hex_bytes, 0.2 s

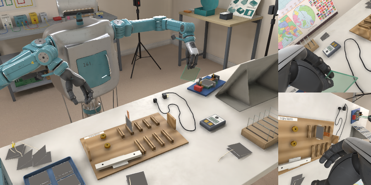R -261 513 844, 30 69 -66, 63 37 68, 40, tips 15 20 124, 24 75 125, 6 75 125. L 254 591 1293, -14 99 -10, -41 3 91, 0, tips 15 -40 124, 25 -52 125, 6 -53 125. Base. Camera 785, -3 50 87, 100 6 0

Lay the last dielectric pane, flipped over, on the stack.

80080080080080080094F8008008008008008008008008007DF7F98027ED90166EFFF800800800800800800800800800800800800
